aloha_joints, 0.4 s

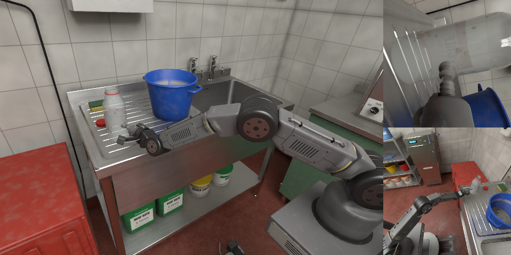R joints -41 63 -7 66 30 -40 -106, 728 436 90, 94 33 -1, 1 -1 100, 0. Torso joints 470. Base. Camera 11 622 534, 68 -50 -53, -55 -83 6
[-0.723, 1.104, -0.122, 1.145, 0.520, -0.702, -1.857, 0.00, 0.470, 0.000, 0.000, 0.000]

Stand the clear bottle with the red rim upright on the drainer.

[-0.726, 1.145, -0.124, 1.126, 0.523, -0.729, -1.851, 0.00, 0.470, 0.000, 0.000, 0.000]
